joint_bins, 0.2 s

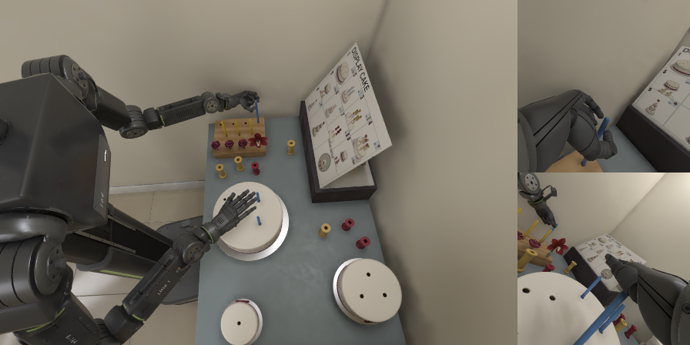R joints -17 27 -33 117 -15 -19 29, 386 -54 168, 48 28 -83, 72 42 56, 25, tips 47 87 62, 22 121 81, 4 127 88, -15 122 82, -33 103 71. L joints -2 20 10 81 39 -15 52, 552 387 152, 75 -48 -46, -54 -84 0, 13, tips 14 -21 90, 14 -58 92, 6 -36 62, -8 -34 55, -18 -32 50. Torso joints 856. Base. Camera 446 -340 953, 4 46 -89, 97 -23 -7

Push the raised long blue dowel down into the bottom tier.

125 122 131 115 123 141 127 76 128 128 128 128 128 128 128 126 129 128 128 128 128 128 128 128 128 128 128 128 128 128 42 128 128 128 128 128 128 128 128 128 128 128 128 128 128 128 128 128 128 128
